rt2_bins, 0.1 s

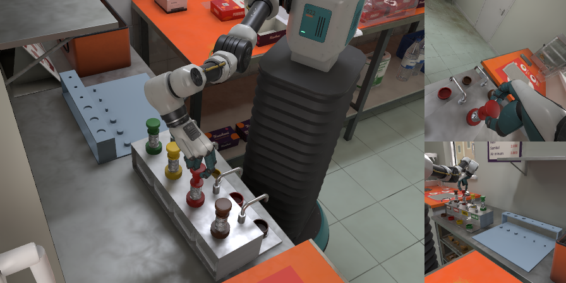R 647 -58 1049, 0 1 -100, 13 99 1, 33, tips 16 22 124, 24 71 126, 6 70 125, -10 43 56, -22 42 51. Base. Camera 1319 331 1834, -66 -35 -67, -52 85 7

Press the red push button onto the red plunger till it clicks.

0 128 128 125 128 128 128 205 127 128 129 128 128 128 128 128 128 128 128 128 128 128 128 128 128 128
